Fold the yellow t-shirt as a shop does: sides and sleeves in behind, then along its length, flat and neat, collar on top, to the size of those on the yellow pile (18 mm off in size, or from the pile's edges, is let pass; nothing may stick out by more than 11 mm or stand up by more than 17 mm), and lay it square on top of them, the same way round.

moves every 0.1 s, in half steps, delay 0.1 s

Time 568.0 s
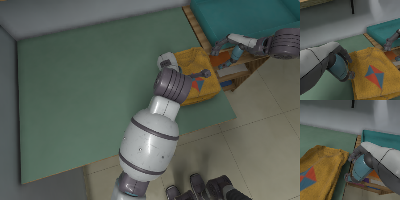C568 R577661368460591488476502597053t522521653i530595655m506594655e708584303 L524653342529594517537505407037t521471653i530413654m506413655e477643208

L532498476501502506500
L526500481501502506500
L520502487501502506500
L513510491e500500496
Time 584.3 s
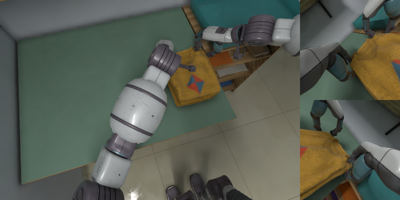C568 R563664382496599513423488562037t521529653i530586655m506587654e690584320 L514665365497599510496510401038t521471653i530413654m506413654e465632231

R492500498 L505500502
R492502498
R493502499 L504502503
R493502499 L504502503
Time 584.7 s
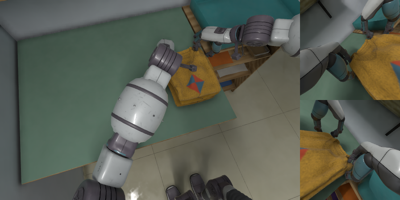C568 R562664382495599513423488562037t521529653i530587655m506587654e689585321 L515665365497599511496510401038t521471653i530413654m506413654e465632231

R492502498 L505502502i501500501
R492502498i500502500 L505502502498502501500
R495502498 L505502502
R495502498 L505504504
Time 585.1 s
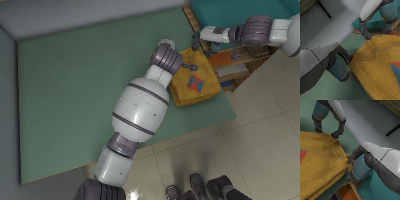C568 R560664382495599513423488562037t521529653i530587655m506587654e688585321 L516665365497599510495510401038t521472653i530413655m506413654e466632232

R495502498 L505504504
R496502500 Li500499500
R496502500 L504504503t502498500
R496502500e495494507 L506504503
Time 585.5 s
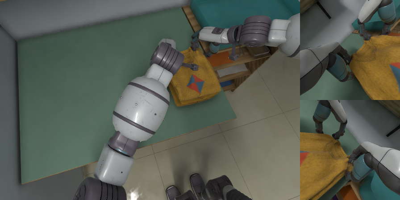C568 R560664381495599513423488562038t521529653i530587655m506587654e687586321 L516665366497599510495510401039t520472653i530414655m506413654e466632233

Ri501501500e495494507 Lt503498500
hold
Lt504497500i501498501
Lt504497500
Rt502501500 Lt504497500
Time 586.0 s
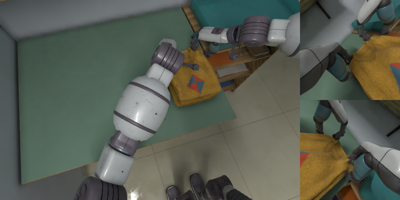C568 R559664381496599513423489562039t520528653i530587654m506587654e687585322 L517665366496599510495510401038t520472653i530413655m506413654e466632233

Rt502501501 Lt504497500i500498500
Rt503501501 Lt504498500
Lt504498500i500498500
Rt503502500
Ri499501500 Lt505498499
hold
R498500501t504503499 L501502502
R496498502i500501501
L501500502t504499500
R498496501 L501498502i500499500
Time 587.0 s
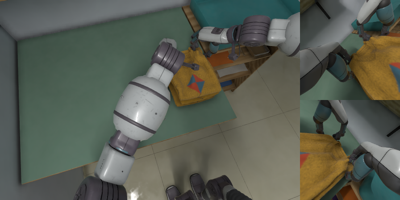C568 R559664381496599513423489562039t521528653i530588655m506587654e687585322 L517665366496599510495510401038t522471653i530412655m506413654e466632233

R499496503i500499500 L499498503t503499501
R499496503 L499496503
R501496502t502503500 L499496503t502499501
R504496503t500501500 L499494503t500499500i500501500
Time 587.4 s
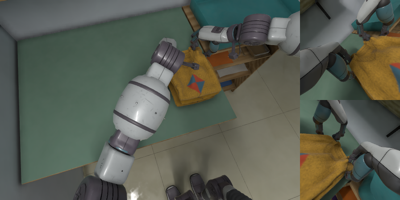C568 R559663382496599513423489562037t524530653i530588655m506587654e687584322 L517664366497599510495510401037t524470653i530412655m506413654e466632234

R504494503t498499500 L497492499t497501500
R506492503 L495492498
R509492504 L492494498
R512492505t499499500 L490492498
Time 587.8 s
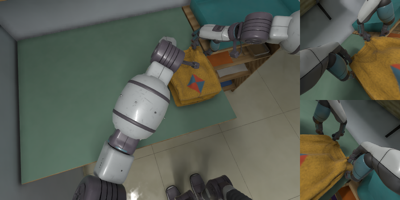C568 R560662382496599513423488562037t522530653i530587655m506587654e688583322 L516662366497599510495510401037t522470654i530413655m506413654e466631234

R514490504 L487492498
R514490504498502501500 L488490495501498497500
R513490502495508503500 L487490493500494496500
R515488499494512506500 L489490492501492493500
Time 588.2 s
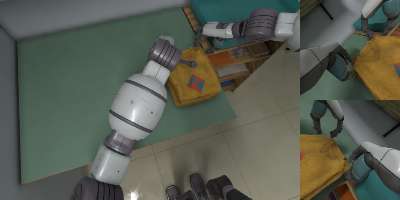C568 R563659383495599512423488563038t522529653i530587655m506587654e690581322 L514660366497599510496510401037t522471654i530413655m506413654e464631233

R518486495495512507500 L489488492501492493500
R520488494495512507500 L490488490501492493500
R519490492492512506500 L492490486500492491500e492502484
R518490491492512506500 L492494486500490491500e493502483
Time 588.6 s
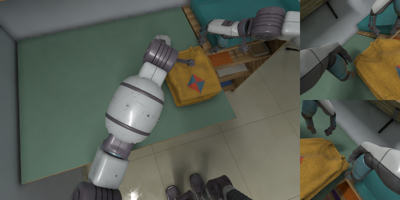C568 R567656382491599508431488571038t522529653i530587655m506587654e695580319 L511657363503599511503511401037t522471654i530413655m506413654e463631229

R516494492493514508500 L491494487502490490500
R515498490491516509500 L493496488501490488500
R514502488490516510500 L494502485498488488500
R515502490488518511500 L495502487499486485500
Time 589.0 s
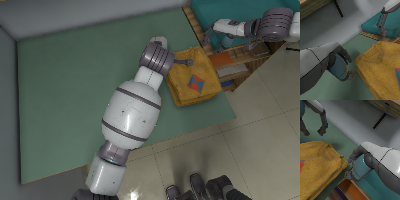C568 R569655380486599504438488578038t522529653i530587655m506587654e698580316 L510656361509599512511511401037t522471654i530413655m506413654e463632226

R515504490488518511500 L495502487499486485500
R514506488487516509500 L496504484499486485500
R512506489489516508500 L498504483499486485500
R512506489490516510500 L497506481498488488500
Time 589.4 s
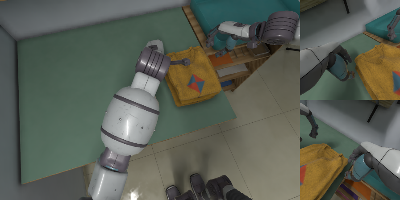C568 R572656377478597497450491586038t522529653i530587655m506587654e701581312 L509657358519597512522508403037t522471654i530413655m506413654e465635221

R512506489490516510500 L498508483498488488500
R511508487489516508500 L498508483498488488500
R510508488490514507500 L500508482498490488500
R510510488490512507500 L500508484499490489500
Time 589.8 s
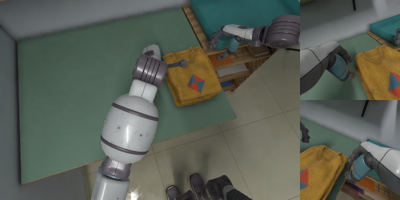C568 R574657375470595492461495592038t522529653i530587655m506587654e704582309 L509658354528595513532504405037t522471654i530413655m506413654e467637215

R508510489493512508500 L501508486499490489500
R508510489492512506500e509500491 L503510485499490489500
R508510489492510506500 L501510486500492491500
R507508492494508506500 L501508488501494493500
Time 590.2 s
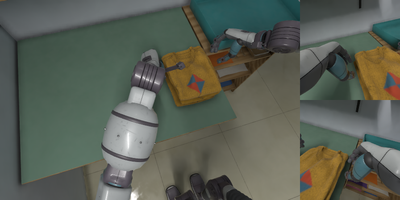C568 R576659372463592489471500596038t522529653i530587655m506587654e706583306 L510660350536592515540499408038t522471654i530413655m506413654e471640209

R505510493496508505500 L502508487499494494500
R503508494496506502500 L502506490499494494500
R503504496498504501500
hold
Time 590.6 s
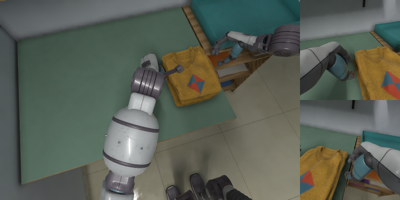C568 R577660370460591488476502597038t522529653i530587655m506587654e707584304 L510661348539591516543497410038t522471654i530413655m506413654e472641207

hold
hold
R497500504499500498500 L501500502
R494500506500500496500 L502500504
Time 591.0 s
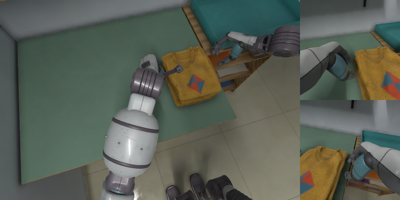C568 R577661370460591488477502597038t522529653i530587655m506587654e707584304 L510661348539590516544497410038t522471654i530413655m506413654e472641206

R491500509503502494500 L503502505
R490500512504502491500 L501502506
R490500512504502491500 L501502506
R490500512504502491500 L501502506498498501500
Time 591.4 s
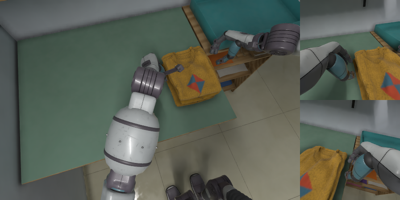C568 R575661373465593491478502598038t522529653i530587655m506587654e704586307 L511661349539590516543497410038t522471654i530413655m506413654e473641208

R490502512503502489500 L504504507
R489502513503502489500 L504504507
R489504513504502486500 L502506508
R490504512504504486500 L501504506
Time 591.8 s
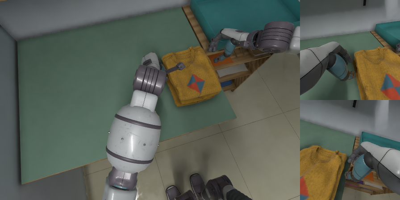C568 R574661376473596493480501598038t522529653i530587655m506587654e699589310 L511663351539591516544497410038t522471654i530413655m506413654e474641209

R491504509505504488500 L503504505499498498500
R493504508505502488500 L503506505
R492504506504502491500 L503506505
R495504507502502495500 L502506504
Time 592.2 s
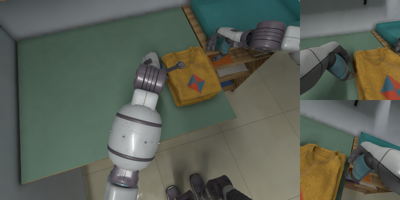C568 R572662378481598497482500598038t522529653i530587655m506587654e694591312 L512664352540591516545496411038t522471654i530413655m506413654e475642210

R497508506 L503508501
R496508505 L503508501
R497510504 L501510502
R500510504502500499500 L502508504
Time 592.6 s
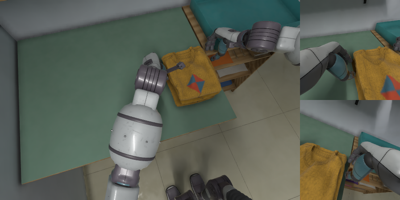C568 R572664379482598497482500598038t522529653i530587655m506587654e693593313 L512666352539591516545496411038t522471654i530413655m506413654e476642210

R499512503 L503508501
R498510501e497498504 L503508501
R500508500
R501506502 L501504502
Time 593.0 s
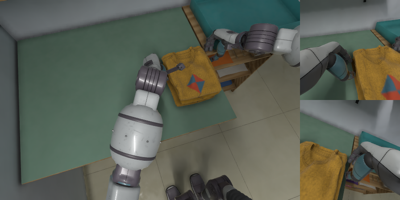C568 R571666379482598498482499598038t522529653i530587655m506587654e692593313 L513667352539591516545496411038t522471654i530413655m506413654e476642210

L500504500
hold
hold
R499500498
R497500499 L503502501
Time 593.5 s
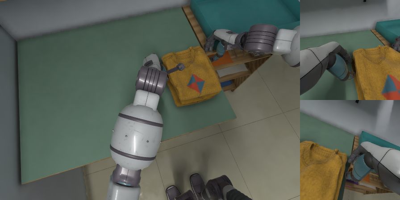C568 R571667379482598498482499598038t522529653i530587655m506587654e692593313 L513667352539591516545496411038t522471654i530413655m506413654e476642210

R497500499
R497500499 L503500501
R495500498 L503498501
R495498498
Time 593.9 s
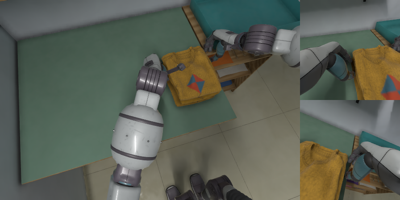C568 R571667379482598498482499598038t522529653i530587655m506587654e692593313 L513668353539591516545496411038t522471654i530413655m506413654e477643210

R495498498 L503500501
R495498498 L504500503
R495500498 L505500502
R495500498 L505500502
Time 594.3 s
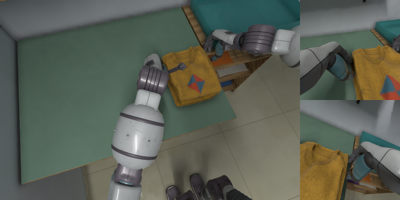C568 R569666379483598498482499598038t522529653i530587655m506587654e691594313 L514667353539591516545496411038t522471654i530413655m506413654e477643211

R494498497 L505500502
R494498497 L505500502
R492498498 L505500502
R492498498 L505500502
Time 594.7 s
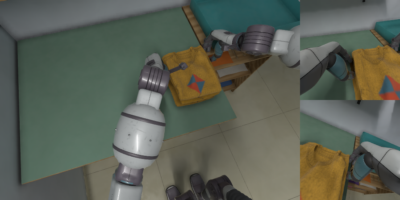C568 R568666378483598498482499598038t520529653i530587655m506587654e690594313 L515667353539591516545496411037t521471653i530413655m506413654e478643211

R492498498 L508500502t500501500i500501500
R492498498t504499501 Lt501501500
R492496498t505500501 L508500502
R491496496t507500501i500500499 L508500502
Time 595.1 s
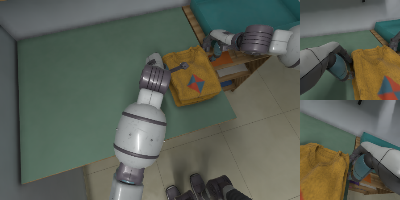C568 R567666378483599498482499598038t517528653i530587655m506587654e689595314 L515667353539591516545496411038t520471653i529413655m506413654e478643212

R491496496 L510500502t502501500
R491498496t509500500 L510502502i501500500
R489498497 L511502503t503501500
R489496497t510500500 L511500503
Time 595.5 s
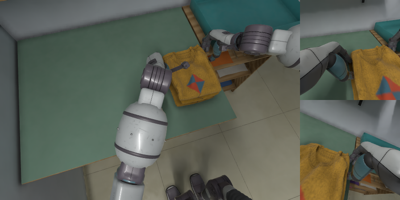C568 R566665378483599498482499598038t517529653i530588654m506587654e688595314 L516666354539591516545496411038t520471653i529413654m506413654e479643212

R489496497t511500500
R490498494t512499501i500499501 L508502502t505501500
R490498494t512499501
R490498494t513499501i501498500 L507504501t506501501
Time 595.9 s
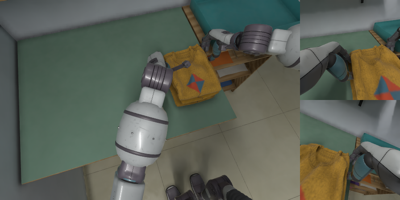C568 R566665378483599498482499598038t519529653i530588655m506587654e688595314 L517666354539591515545496411038t520471653i530413654m506413654e479643213

L504506500t504501501
hold
hold
Ri499500500 Lt500501500
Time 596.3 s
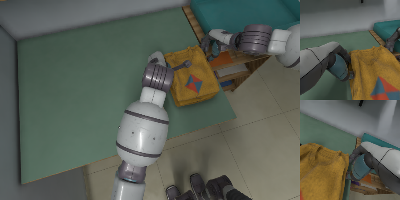C568 R565665377483599498482499598038t523529653i530587655m506587654e688595314 L517666354539591516545496411038t525472653i530413655m505413654e479643213

Lt499500500m500499501
Rt507499500
Lt498500500m501499502
Lt498500500
Rt507500500 Lt498500500m501498502
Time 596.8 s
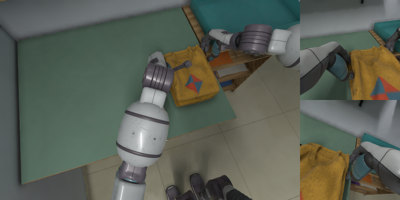C568 R565665377483599498482499598039t523528653i529587655m506587654e688595314 L517666354539591516545496411038t523472653i530413655m506413654e480643213

Rt506500500 Lt498500500
Rt506501500
Lt498500500
hold
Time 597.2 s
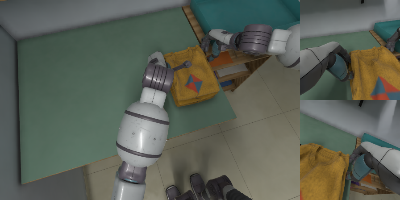C568 R565665377483599498482499598039t522528653i529587655m506587654e688595314 L517666354539591516546496411038t521472653i530413655m506413655e480643213

Lt499499500
hold
Rt506502500
hold
R497500499 L503504501
R500500500 L502504499
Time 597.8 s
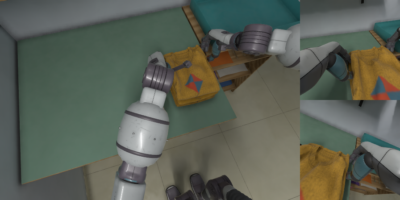C568 R565665377483599498482499598038t522529653i529587655m506587654e688595314 L517666354539591516546496411038t521471653i530413655m506412655e480643213

R500500500 L499504498
R503500501 L497504499m500499500
R505500502t499500500 L495502498t501500500
R508502502t495499500 L495502498
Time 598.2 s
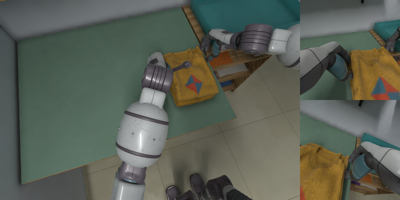C568 R566664378483598498482499598037t527529653i529587655m506587654e688595314 L517666354539591516545496411038t521471653i530413655m506412655e479643212

R508502502t495499500 L495500498m500501499
R508500502 L492500498
R508500502t498500500 L492500498
R507500501 L492500498
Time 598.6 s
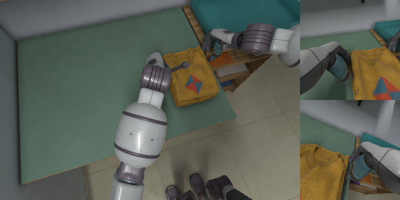C568 R567665378482598498482499598038t522529653i529587655m506587654e689595314 L516666353539591516545496411038t521471653i530413655m506412654e478643212

R508500502 L492500498
R508500502 L492500498i499500500
R508500502 L494500497
R508498498 L493498495
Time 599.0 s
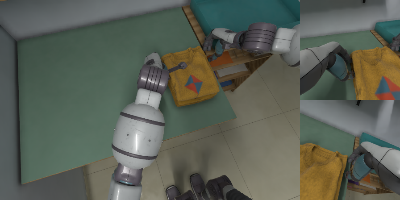C568 R569665379482598498482499598038t521529653i529587655m506587654e691594313 L514666353539591516545496411038t522471653i530413655m506412654e477643211

R509496495 L493496495
R511494492 L494494492
R512492489 L493494490i501500500
R511492487498500501500 L493494490
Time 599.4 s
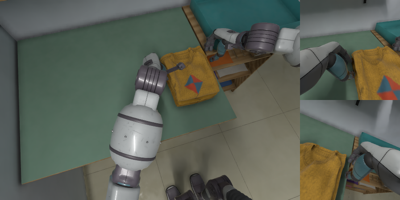C568 R571663377482598498482499598038t521529653i529587655m506587654e693592312 L512665351539591516545496411038t522471653i529413655m506412654e476642209

R511494487497498504500e517484498 L494494492
R512496489498498508500 L495494491e487496493
R513496491496498514500 L496494493
R512496489492496515500 L497494495501502502500
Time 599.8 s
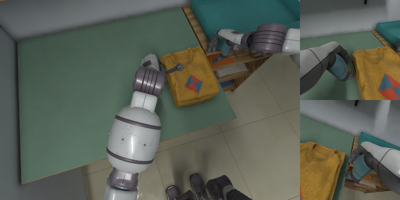C568 R574662375478598496482500598038t521529653i529587655m506587654e698589310 L511664349539591516545496411038t522471653i530413655m506412654e473641208

R512496489492496515500 L499496494
R509498491494496514500 L499496494
R510498493496496514500 L498494496
R510498493496498514500 L498496496502502499500
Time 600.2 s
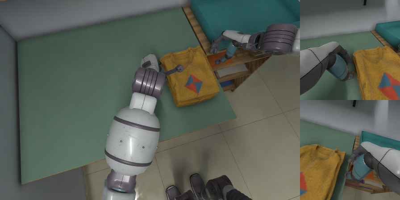C568 R575661372469595492479502598038t521529653i529587655m506587654e703587307 L511663348539591516544497410038t522471653i530413655m506412654e473641207

R509498491497498511500 L498496496
R507500492496498509500 L500496496
R504498495498498508500
R504500498
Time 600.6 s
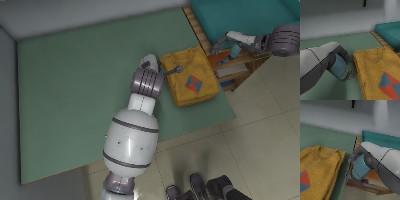C568 R577661370461592488477503597038t521529653i529587655m506587654e706584305 L510661348539590516544497410038t522471653i530413655m506412654e472641206

L500500500
hold
hold
R498494501t500502500i500498500m500499500 L498502501501504502500
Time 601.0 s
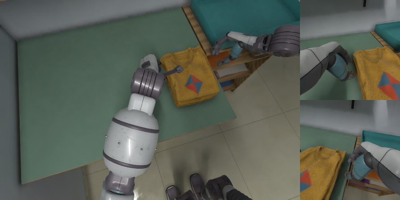C568 R577660370460591488476502597038t521529653i529587655m506587654e707584304 L510661348539590516544497410038t522471653i530413655m506412654e472641206

R496488502502498499500t500505500i500495500m500495500 L496504502501506502500
R495484503504496498500t500508500i500492500m500492500 L495504503503506501500
R492482502503496496500t500510500i500493500m500490500 L495504503504508500500
R490478503503496496500t500504500i500495500m500495500 L495504503503510501500
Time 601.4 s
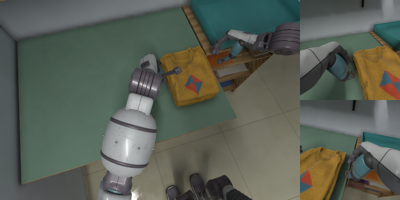C568 R576657371461592489474501597023t521537653i529580655m506580654e707583305 L509662348539591516539499408038t522471653i530413655m506412654e469640206

R487478505505496497500t500504500i500495500m500496500 L493506504504510503500
R484480504505496497500t500502499i500497499m500499499 L494508506505510502500
R480482501504494495500t501508498i500494498m500497499 L494506506504512500500
R479486502506494494500t500499500i501500500m500501500 L494504506504512500500
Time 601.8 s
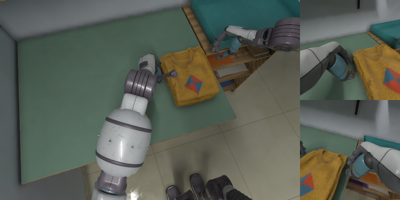C568 R573653371464593491471499596015t522540653i529575654m506576654e706583307 L508663349539591515532502405038t522471653i530413655m506412654e467638206

R474492502506494494500t500503499i500498500m500499500 L494508506505514502500
R467498502504494495500t500507498i500495499m500498499 L496510505505514502500
R458496502507494496500t501511497i500493498m500496499e468514521 L494506506505514502500
R445498500507494496500t499496502i500503501m500500501 L493508504505514502500
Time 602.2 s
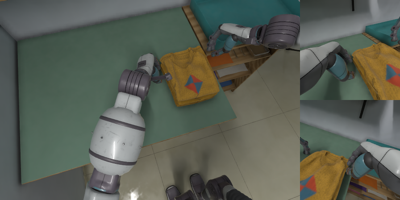C568 R567652372468594493467496594005t522546651i530571653m506574653e701585310 L507665350540591515522506403038t522471653i530413655m506412654e462636206

R436500498508492494500 L494508506505514502500
R428500497508492494500 L497508506505516502500
R428498497506494494500 L494508506505516502500
R432500496506494494500 L496508505507516501500
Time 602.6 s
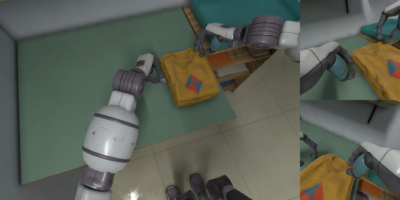C568 R551652372473596497461492592013t521541654i530575654m506575654e687592317 L506667351539591513509511401038t522471653i530413655m506412654e456631208

R436498495509492495500e445518525 L498508505507514501500
R448498496509492495500 L496508505504510500500
R461500498506494494500 L498506505
R475502500504496495500 L500508504500502500500
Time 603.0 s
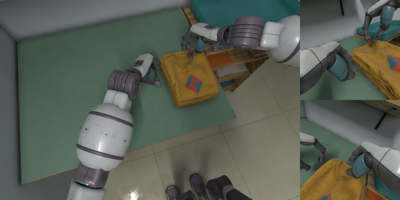C568 R540652372477597500456489589014t521541654i530575655m506575654e677596322 L505668353540591513501514401038t522471653i530413655m506412654e453629209

R486504503504498498500 L500506504
R492508502 L500504504
R494514501 L502506504
R496520500 L500506504
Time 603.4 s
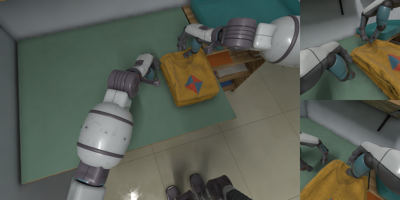C568 R537653372478597502455488588014t521541654i530575655m506575654e675597322 L505670353540591513500514401038t522471653i530413655m506412654e454629210

R496522500 L500506504
R496522502 L500506504
R496520502 L502506504
R498520501 L502504504
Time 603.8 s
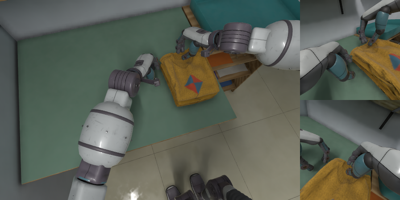C568 R536658372478597502455488588014t521541654i530575655m506575654e673600321 L506671355540591513500514401038t522471653i530413655m506412654e455630211

R498518501 L501504502
R500516500 L501502502
R500514500 L501502502
R500510500 L501502502
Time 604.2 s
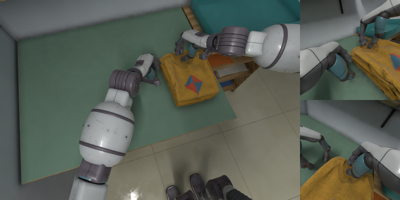C568 R536661373478597502455488588014t521541654i530575655m506575654e672601320 L506672355540591513500514401038t522471653i530413655m506412654e455630211

hold
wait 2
R500502500 L502500499
R500504500 L503500501
R500506500e500496504 L505500502
